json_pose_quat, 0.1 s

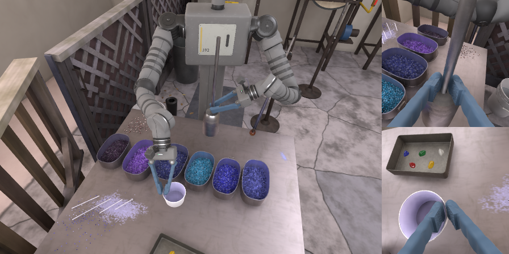R 806 -202 124, 62 5 -78, -7 -99 -12, 3. L 450 -16 225, 3 -88 -47, -100 -3 -1, 13. Camera 1236 -92 874, -71 -2 -70, -3 100 1
{"right": {"position": [0.806, -0.202, 0.124], "rotation": [0.045, -0.943, 0.053, -0.325], "gripper": 0.003}, "left": {"position": [0.450, -0.016, 0.225], "rotation": [0.356, 0.615, -0.597, 0.372], "gripper": 0.013}}

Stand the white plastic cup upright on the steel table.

{"right": {"position": [0.743, -0.212, 0.134], "rotation": [0.070, -0.946, -0.021, -0.317], "gripper": 0.000}, "left": {"gripper": 0.000}}
